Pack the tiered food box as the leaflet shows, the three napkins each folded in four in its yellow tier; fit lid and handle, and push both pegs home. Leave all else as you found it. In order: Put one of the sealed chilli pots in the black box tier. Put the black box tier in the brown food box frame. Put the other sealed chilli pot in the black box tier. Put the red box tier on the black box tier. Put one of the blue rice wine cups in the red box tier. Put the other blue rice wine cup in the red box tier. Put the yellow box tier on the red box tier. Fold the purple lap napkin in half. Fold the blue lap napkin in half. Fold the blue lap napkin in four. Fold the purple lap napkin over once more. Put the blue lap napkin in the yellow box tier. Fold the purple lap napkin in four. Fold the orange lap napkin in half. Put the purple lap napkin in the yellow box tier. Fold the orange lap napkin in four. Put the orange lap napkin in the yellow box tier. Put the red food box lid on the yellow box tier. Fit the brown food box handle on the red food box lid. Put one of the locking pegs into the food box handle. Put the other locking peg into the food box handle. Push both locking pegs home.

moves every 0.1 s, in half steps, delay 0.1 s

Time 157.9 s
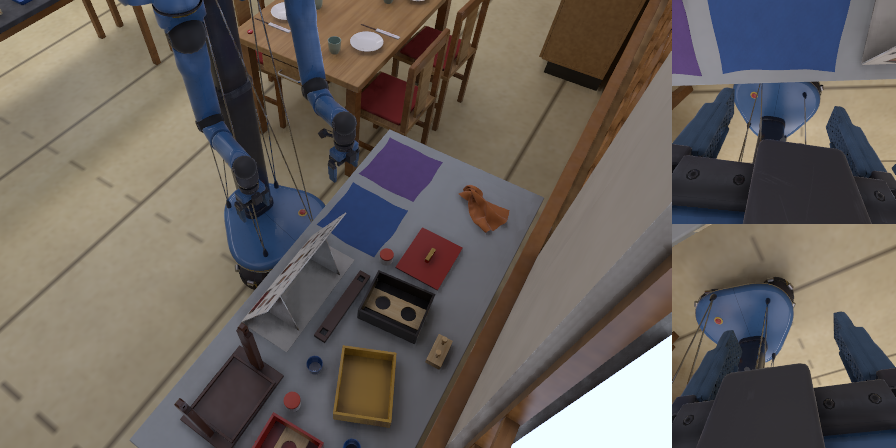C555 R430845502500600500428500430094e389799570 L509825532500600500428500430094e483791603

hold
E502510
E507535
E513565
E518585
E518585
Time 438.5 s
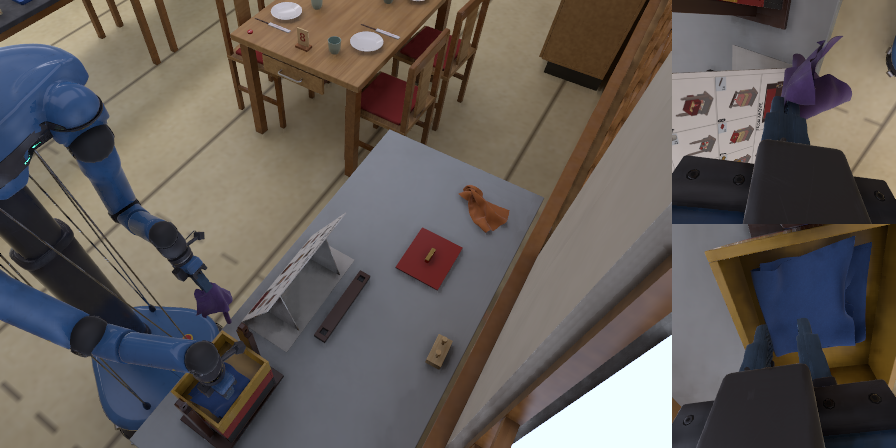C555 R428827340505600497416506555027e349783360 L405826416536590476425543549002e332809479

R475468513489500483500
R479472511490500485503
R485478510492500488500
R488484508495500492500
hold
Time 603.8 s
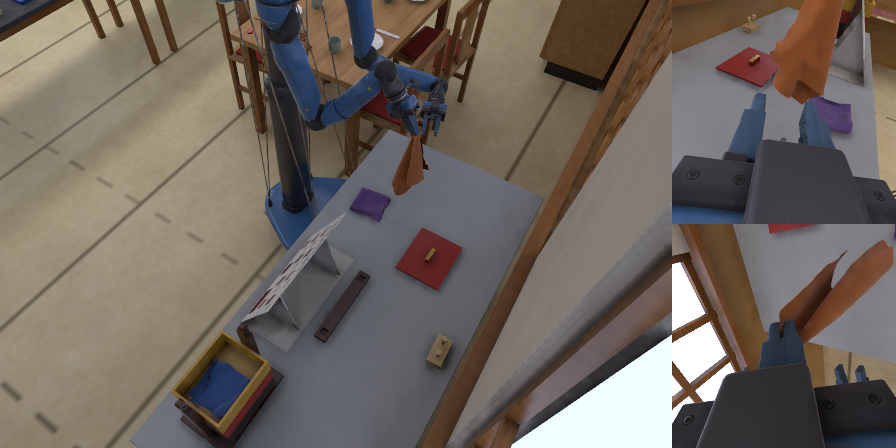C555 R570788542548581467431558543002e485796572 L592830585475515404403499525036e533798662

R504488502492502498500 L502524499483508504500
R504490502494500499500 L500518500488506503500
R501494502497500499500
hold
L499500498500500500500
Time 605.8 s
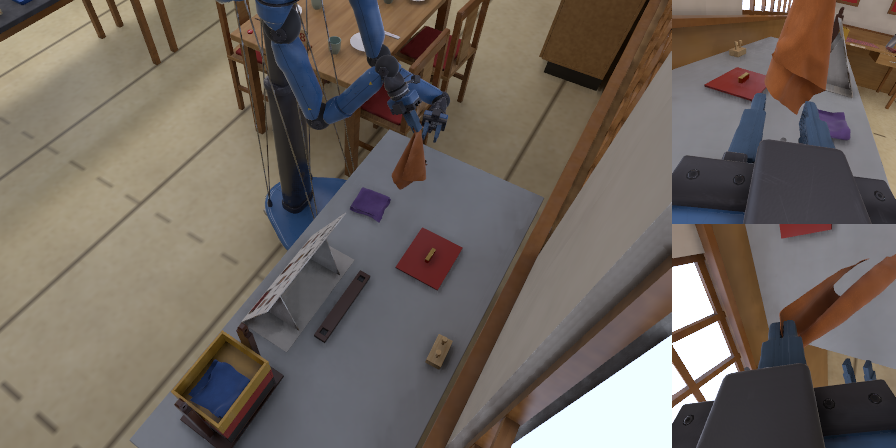C555 R571785543549579462432561540002e487796573 L593836584468500405405500532036e545796659

hold
hold
hold
hold
hold
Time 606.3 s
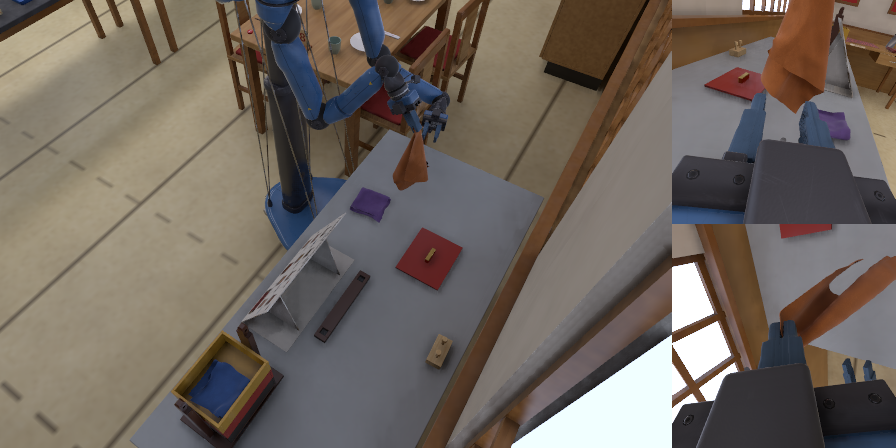C555 R571785543549579462432561540002e487796573 L593836584468500405405500532036e545796659

hold
hold
hold
hold
hold
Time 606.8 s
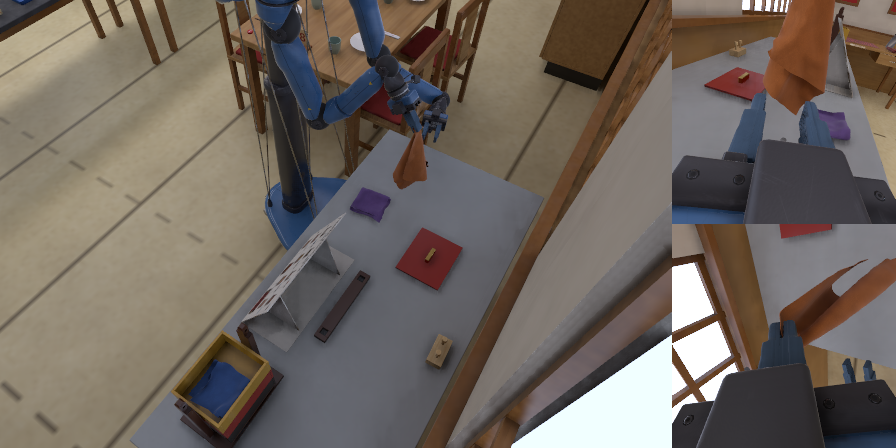C555 R571785543549579462432561540002e487796573 L593836584468500405405500532036e545796659

hold
hold
hold
hold
hold
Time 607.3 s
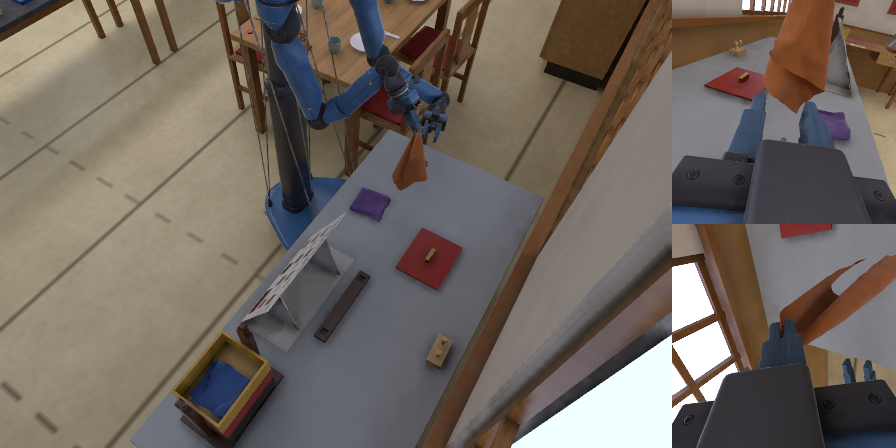C555 R571785543549579462432561540002e487796573 L593836584468500405405500532036e545796659

hold
hold
R502500499500496500500
R504502500500490500500
R506502498500486500500
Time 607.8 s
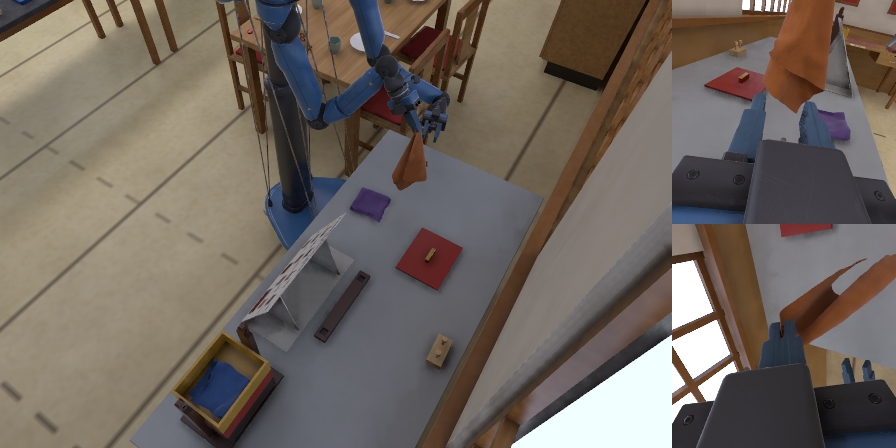C555 R572785543550579463431561538002e487796572 L593836584468500405405500532036e545796659

R507502500500484500500
R508504502500480500500
R510506501500478500500
R510504501499478498500
R509504499500478500500
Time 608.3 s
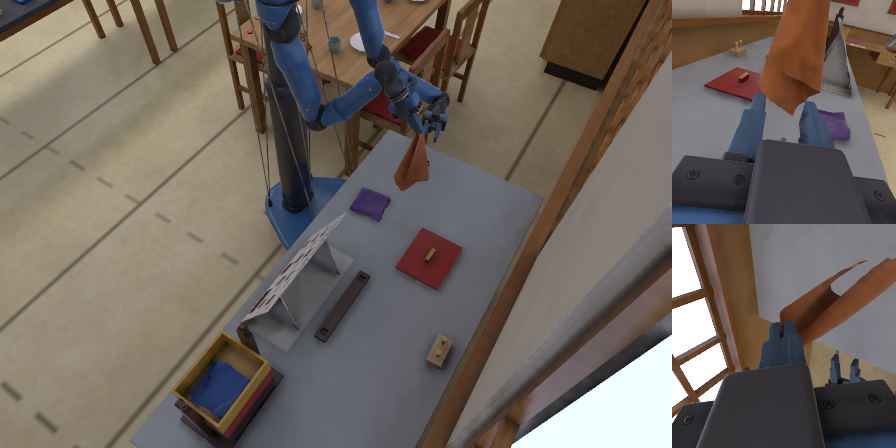C555 R574786543555579472425561526002e486796571 L593836584468500405405500532036e545796659

R510504501500478500500
R512504500500478500500
R510506501500478500500
R509506499500478500500
R510504501500478500500
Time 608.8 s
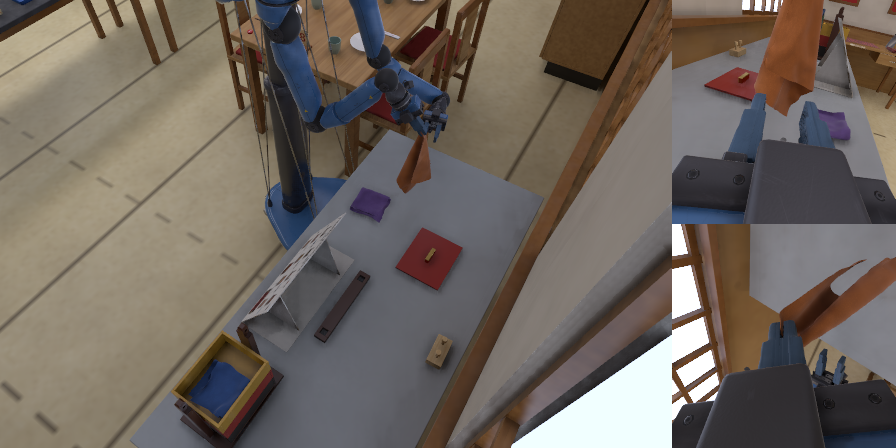C555 R577788543560579484421561509002e485796569 L593836584468500405405500532036e545796659

R510504501500478500500
R510504501500478500500
R509504499500478500500
R509506499500478500500
R510506501500478500500
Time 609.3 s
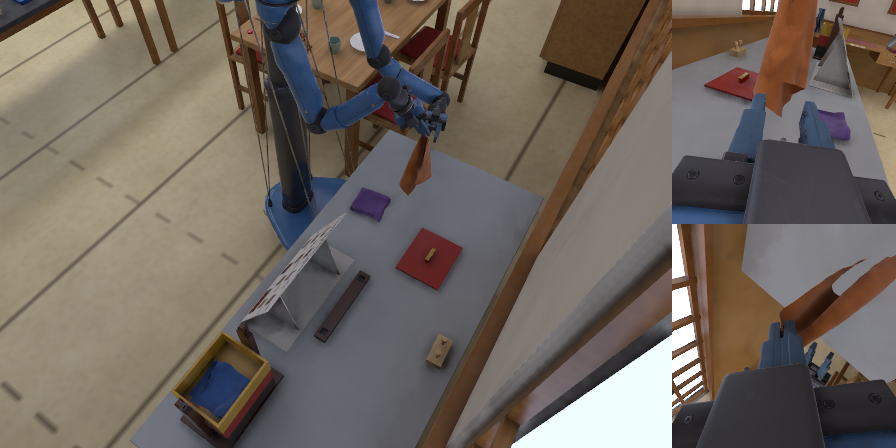C555 R580790543562579499421561491002e487795566 L593836584468500405405500532036e545796659

R510504501500480500500
R509504499500480500500
R510504501500478500500
R510504501500478500500
R507502500500478500500
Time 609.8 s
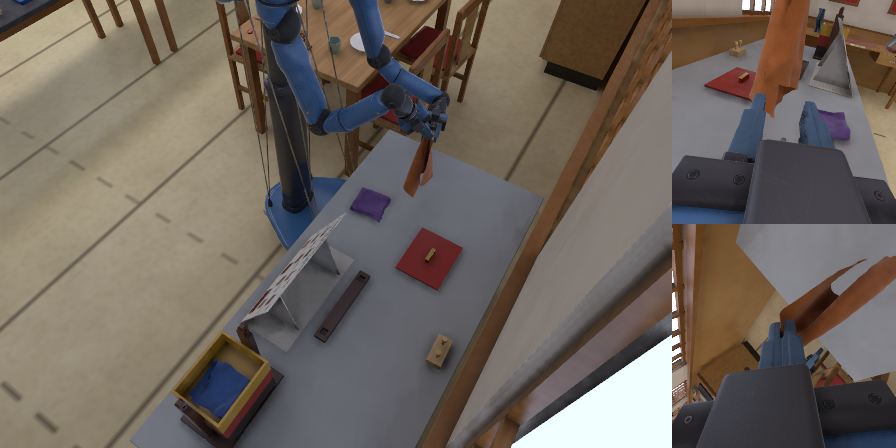C555 R583791543560579511425561475002e490794563 L593836584468500405405500532036e545796659

R504502500500478500500
R503502501500478500500
R503502501500478500500
R503500501500478500500
R502500499500478500500
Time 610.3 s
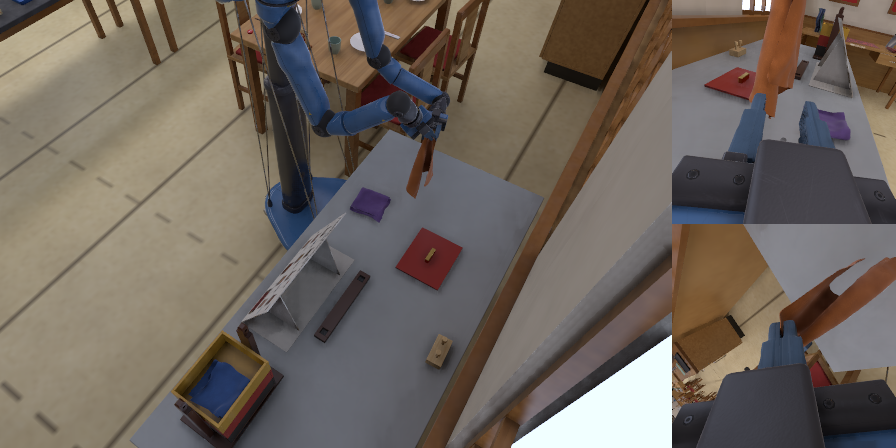C555 R584792543557579523431561461002e493792560 L593836584468500405405500532036e545796659

R502500499500478500500
R503500501500478500500
R501500502500478500500
R500500500500478500500
R500500500500480500500
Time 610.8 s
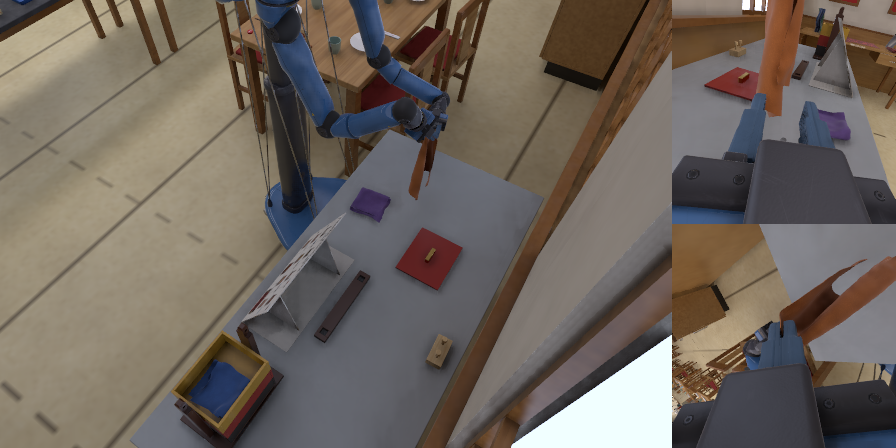C555 R584792543551579534441561448002e496790556 L593836584468500405405500532036e545796659

R500500500500482500500
R500500500500486500500
R500500500500490500500
hold
hold
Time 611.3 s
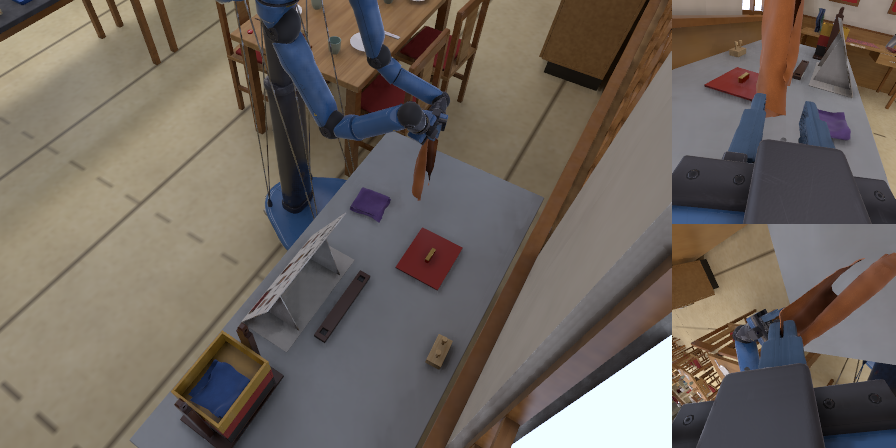C555 R585792543546579541449561440002e499788553 L593836584468500405405500532036e545796659

hold
hold
hold
hold
hold
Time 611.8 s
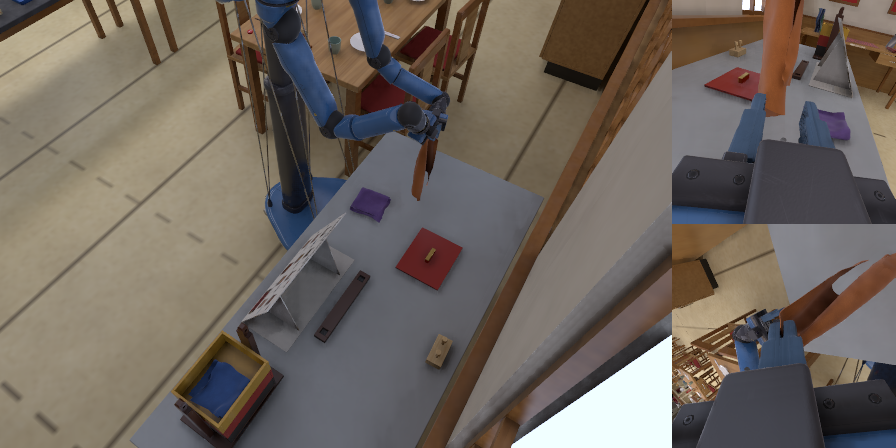C555 R585792543546579541448561440002e499788553 L593836584468500405405500532036e545796659

hold
R498500501
hold
hold
hold
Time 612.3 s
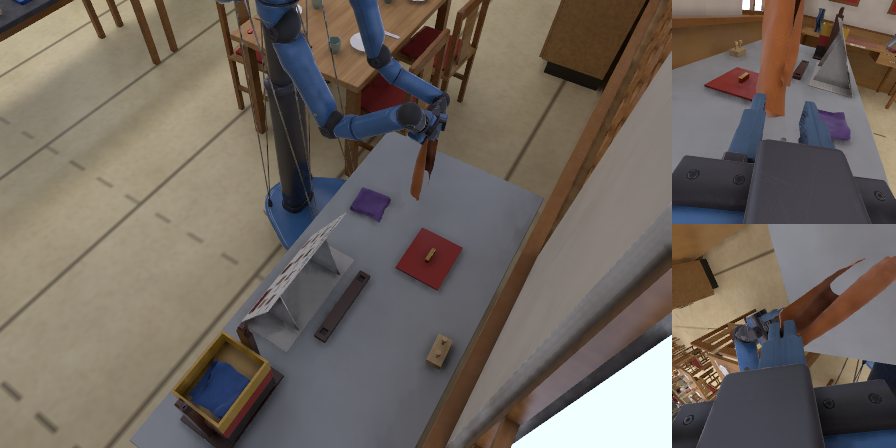C555 R584792543546579541448561440002e499788553 L593836584468500405405500532036e545796659

hold
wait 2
L497500492503502498500
L495498484507504496496
L493498478510506496500
L490498473511508495493
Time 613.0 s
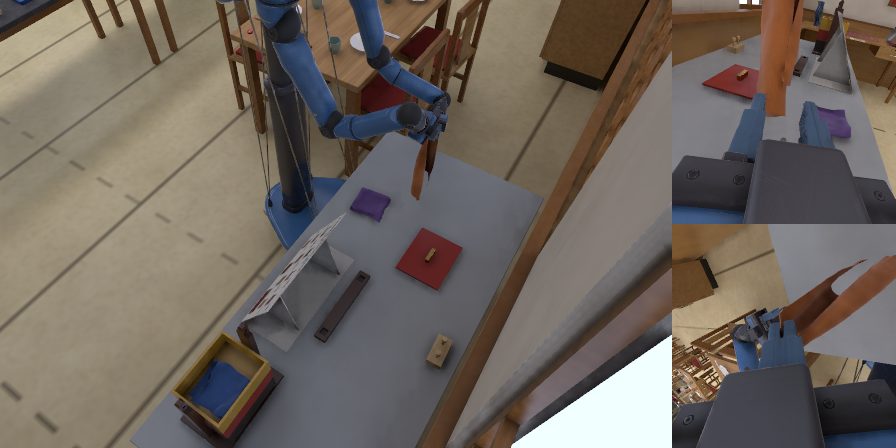C555 R584792543546579541448561440002e499788553 L592836581466505406406500534036e544796658

L490498469513510494500
L489498464516510495500
L491498463515510493497
L489498464513510494495
L488500467511508495500
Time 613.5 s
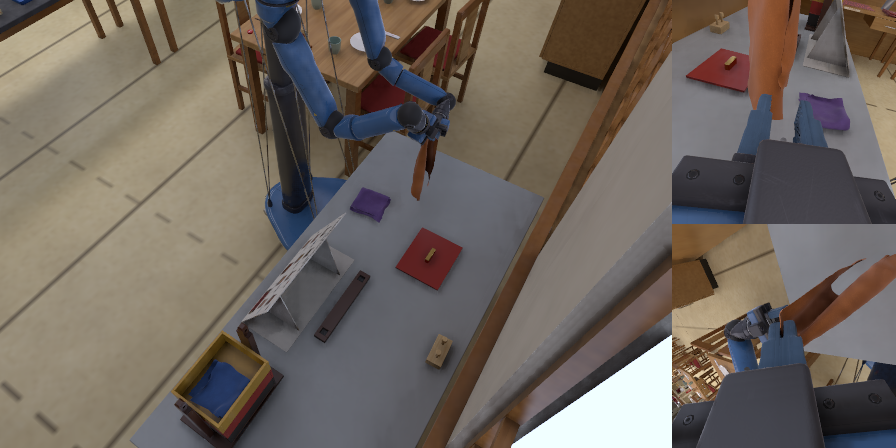C555 R584792543546579541448561440002e499788553 L589835571458519411410501543024e546795655

L488502470510506496500
L488502474506504498500
L490502478503502498500
L491504482
L493504485
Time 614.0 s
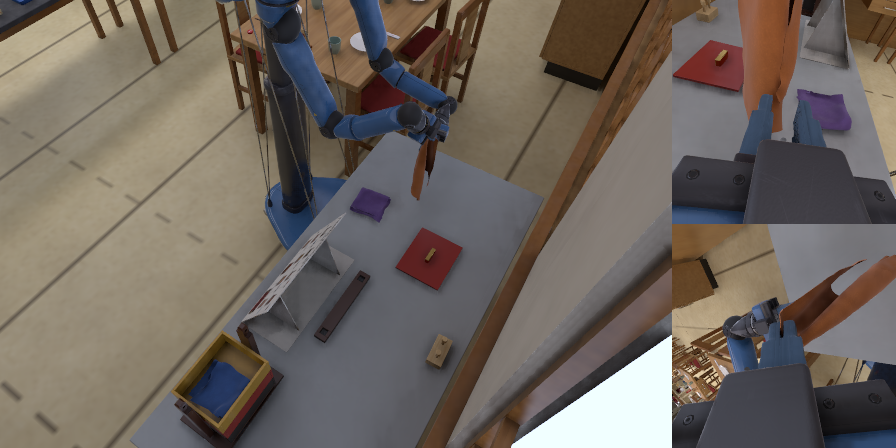C555 R584792543546579541448561440002e499788553 L586836564455525414411501546024e546795652

L491504487
L491504487
L493504485
L493502485
L491502487
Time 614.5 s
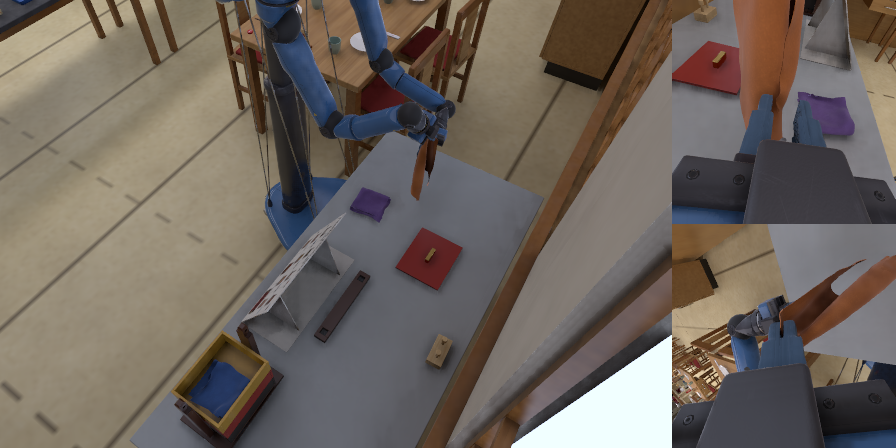C555 R584792543546579541448561440002e499788553 L584837561455525414411501546024e546794651

L492504488
L496502490
L497500492
L498500497
hold
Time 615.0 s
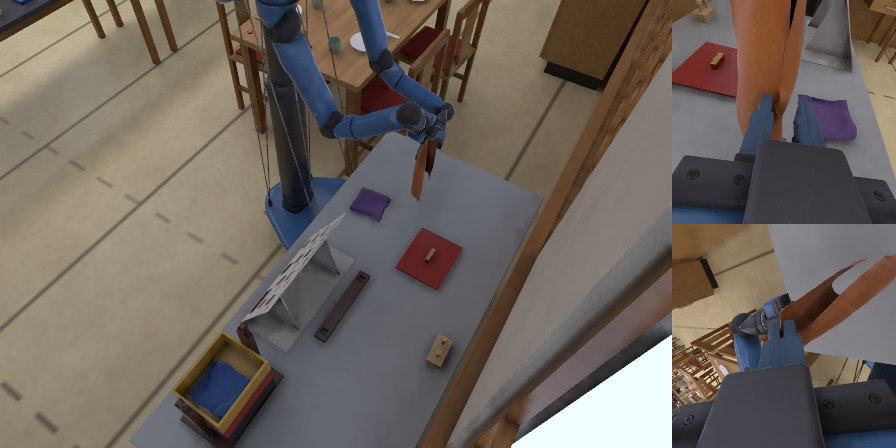C555 R584792543546579541448561440002e499788553 L582838558455525414411500546024e546794649

hold
hold
hold
hold
hold
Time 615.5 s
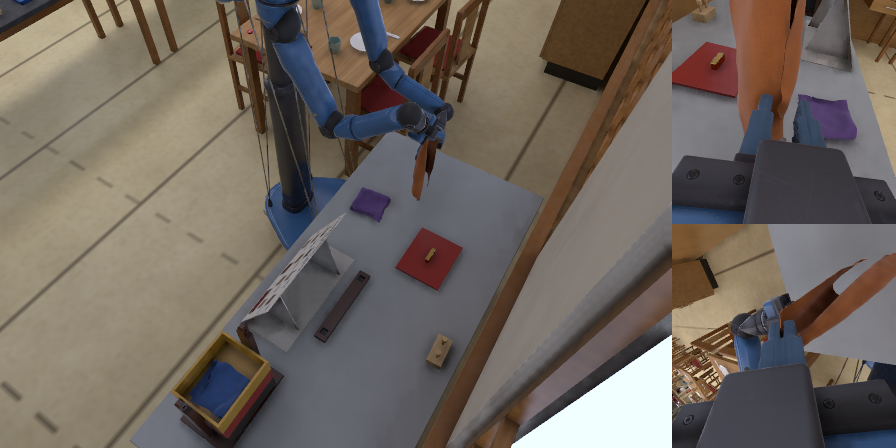C555 R584792543546579541448561440002e499788553 L582838558455525414411501546024e546794649

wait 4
L498500497
L497500492
L496500490
L495500489
L496500486
